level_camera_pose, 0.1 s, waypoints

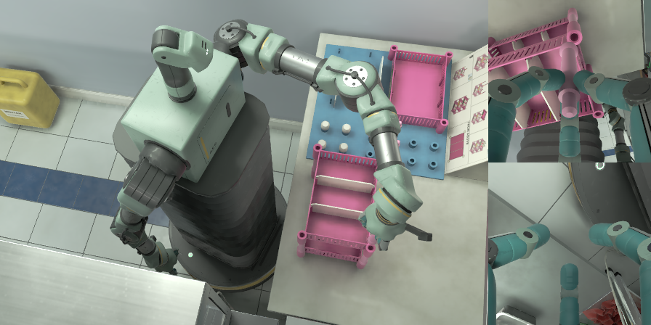R -453 1950 419, 1 100 8, 100 0 -1, 40, tips 0 -28 147, 24 14 147, -24 14 147. L 220 1216 330, 0 100 0, -1 0 -100, 11, tips 0 13 145, 11 -6 146, -13 -7 146. Base. Camera 2428, -8 92 39, 100 8 0
R387987355501600508600500499040t500500500i500500500m500500500 L555804333500600500499500400011t500500500i500500500m500500500 B500500500

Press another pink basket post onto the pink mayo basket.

R387987355501600508600499498040 L555805330500600500499500400021t500477485i468518473m532518475 B501499500
